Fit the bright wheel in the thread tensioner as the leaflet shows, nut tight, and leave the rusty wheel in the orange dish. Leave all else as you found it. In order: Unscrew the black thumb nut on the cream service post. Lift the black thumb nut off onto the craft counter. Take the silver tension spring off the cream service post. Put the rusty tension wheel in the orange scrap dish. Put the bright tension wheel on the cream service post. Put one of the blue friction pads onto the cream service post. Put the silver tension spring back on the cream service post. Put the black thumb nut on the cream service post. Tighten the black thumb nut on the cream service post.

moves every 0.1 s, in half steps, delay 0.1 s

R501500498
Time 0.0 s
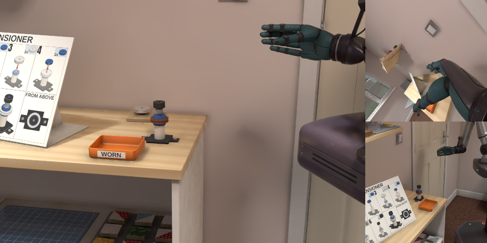C517 R550538542400500494494492600096t515488623i521606624m504606625r487607622l472604602e613459498

hold
Ri501500500r500489501l500498501
Ri502500500m501500500r500458494l502476507
Rm502500500r502436467l506446496
Rm502500500r503449447l507439468
Ri501500500r502476456l504462454
Rl502488463
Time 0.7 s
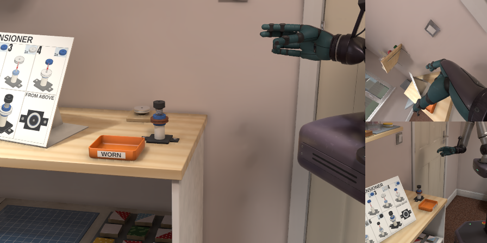C517 R550538542400500494494493600096t515488623i523606624m506606625r489543591l477551598e613459498

Rl500500483
Rr500501495l501500494
Rr500500498 B503504500
Rr500500498 B511513500
Rr500500499 B522526500
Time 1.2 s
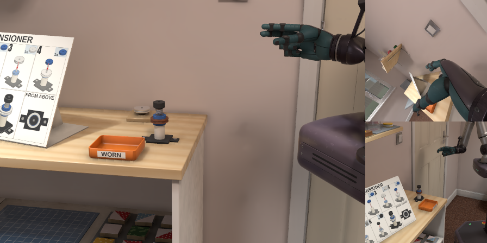C517 R550538542400500494494492600096t515488623i524605624m506606625r490540568l479539560e613459498

B531537500
B535542500
B533540500
Rr500500499 B527532500
B517520500
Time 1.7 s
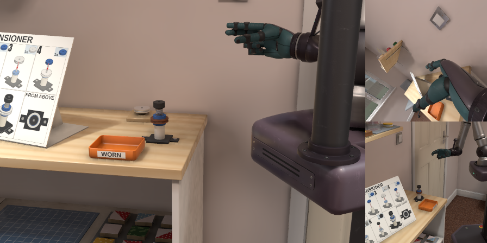C517 R527538549400500493493493600096t515488623i524605624m506606625r490540567l479539559e591459504

B507508500
hold
hold
hold
hold
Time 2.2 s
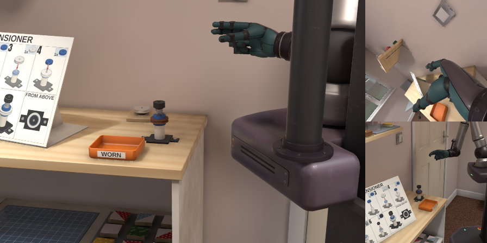C517 R522538550400500494494492600096t515488623i524605624m506606625r490540566l479539559e584459506

hold
hold
R501498498
hold
hold
R481502511510504503500
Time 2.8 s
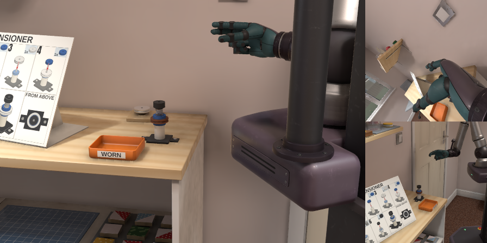C517 R521538551400500494494492600096t515488623i524605624m506606625r490540566l479539559e584459506

R461508523523510506500
R434522544539522503500
R417544559551532494500
R413572571564534477500
R417594575575530460500
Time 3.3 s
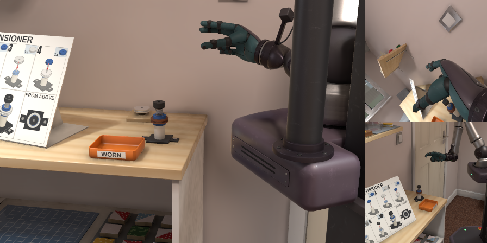C517 R511542558400500504504472596096t515488623i524605624m506606625r490540566l479539559e585467521

R434598570586514446500
R449586561591494437500
R464562545592470430500
R473538534585454425500
R480520525575444419500
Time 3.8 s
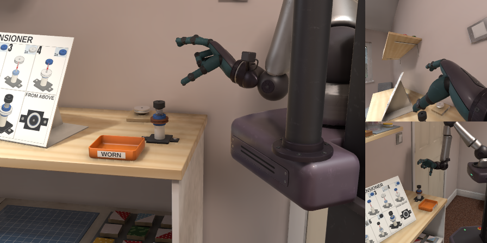C517 R500559571405530513485425565096t515488623i524605624m506606625r490540566l479539559e573482541

R481510521567440413500
R476510517556444404500
R466514514551452397500
R447522509549466396500
R429528502551476400500
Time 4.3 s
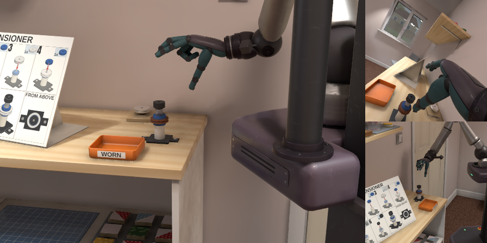C517 R495565574437577503424437516096t515488623i524605624m506606625r490540566l479539559e563470528

R423524497548488418500
R429516492541494438500
R452506493529498464500
hold
hold
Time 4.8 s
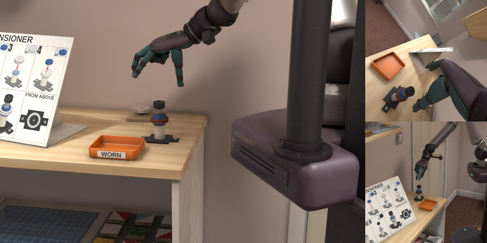C517 R484570574477595523403477496096t515488623i524605624m506606625r490540566l479539559e550463513

hold
hold
R501498498500500500500
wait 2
R504512501498502499500t500505501i500493501m500494500
R505524504495502496500t500512501i500485501m500488500
R505542509481502485500t500512501i500486501m500488500
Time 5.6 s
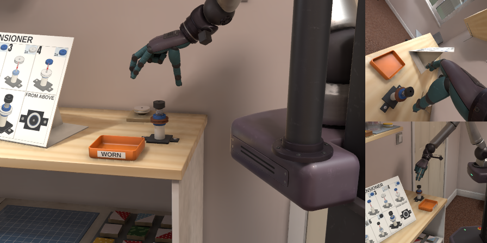C517 R483570574479595525402479496096t515489623i524604625m506605625r490540566l479539559e550462512

R503554515469502475500t500513500i500489500m500488500
R502560517461502466500t500512500i500489500m500488500
R502560514461502466500t500513500i500489500m500488500
R504550508472502475500t500513500i500489500m500488500
R505540504484502485500t500505500i500495500m500495500
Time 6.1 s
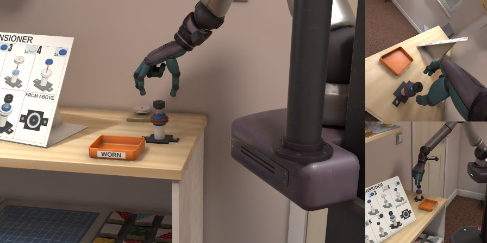C517 R484580576493600507400493500060t515509624i524582626m506585625r490540566l479539559e541469519

R504532501t500503500i500496500m500495500
R503526500t500502500m500496500
R503518500i500497500m500498500
Rt501514498i499493499m500493498r500501498l500501498
R503502500t500504499i500498499m500497499r500500499l500501500
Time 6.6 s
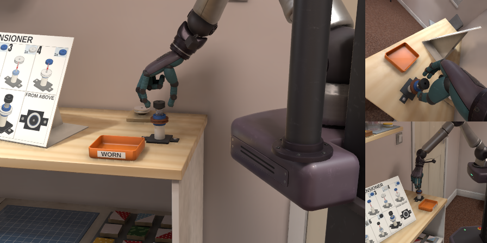C517 R484587577500600500400500501044t515517624i524575626m506576625r490540566l479539559e536473522

Rt500499500i500502500m501500500r500500501l500500501
Rt499494501m500503501r500500501
hold
hold
hold
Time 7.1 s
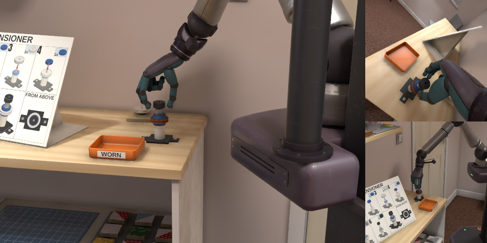C517 R484587577500600500400500501042t515518624i523575625m506575625r490540566l479539560e536473523

R504498498
R504496498
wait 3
Rt500506500i500495500m500495500
hold
Rt500506500i500495500m500495500
Rt500505500i500495500m500495500
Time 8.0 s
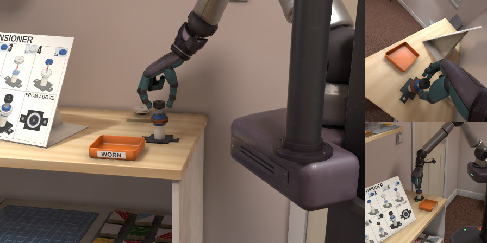C517 R484587577500600500400500501034t515522624i523571626m506572625r490540566l479539560e537473522

Rt500504500i500495500m500495500
Rt500501500i500495500m500495500
Ri500499500m501500500
Rt501511497i499495498m500496498r500500499l500500499
Rt502523493i499490497m500491496r500500497l501500497
Rt503530490i498486496m499487495
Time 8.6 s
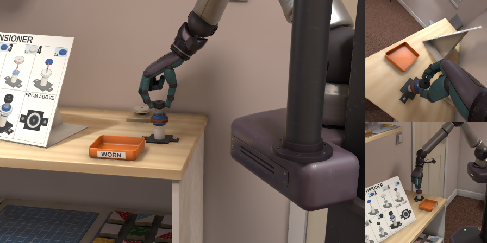C517 R484587577500600500400500501026t515526624i523566625m506567625r490540566l478539559e537473522

R501498498500492500500t503528490i498486496r500500497l501501497
R501498498500456500500r500500497l501500497
R501498498500412500500r500500497
R501498498500376500500r500500497l500500498
R502498497500356500500
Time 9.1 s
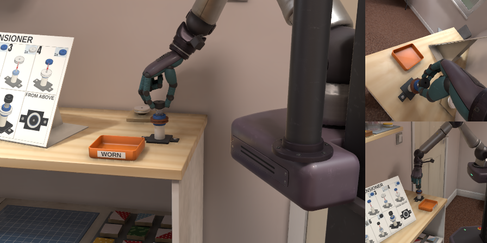C517 R484587577500600500403500476023t519527624i523566625m505564624r490540561l479539555e536476525

R504498495500348500500t496527490i499485495r500501497l500500498
R505498497498354499500
R504498498498392499500t495527490r500501498l500501498e450572527
hold
Rt499527490i498487496r500501499
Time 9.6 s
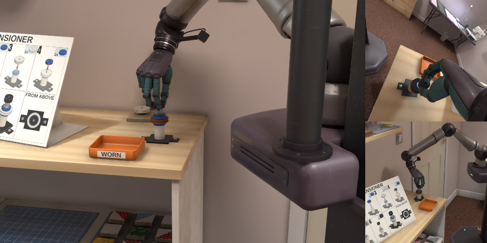C517 R484587577500600500461500408023t515528624i524565625m505565625r490541558l479540552e527492535

hold
Rt501527490r499501499l500501499
hold
R499498494t501521493i498490497m500491496r500501499
R495498478t500507498i499497499m500497499r501500500
R490498461t500499500i500501500m500501500l500499501
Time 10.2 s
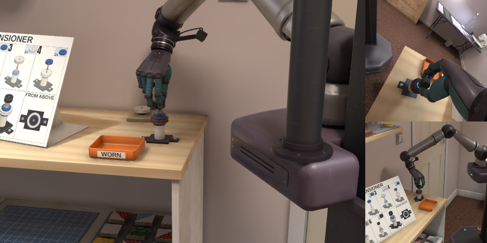C517 R484587577500600500465500407023t515527624i525565625m505565625r490542556l478542551e526493535

R488498457t500498500i500504500m500504500
R487498464t500500499i501507501m500507501
R479500475497504500500t501495499i500517501m500517501r499499502l500500502
R470500484497508500500t501495499i500518501m500517501r499499506l501499505
R462500480499512502500t501497499i499514500m501513500r499499505
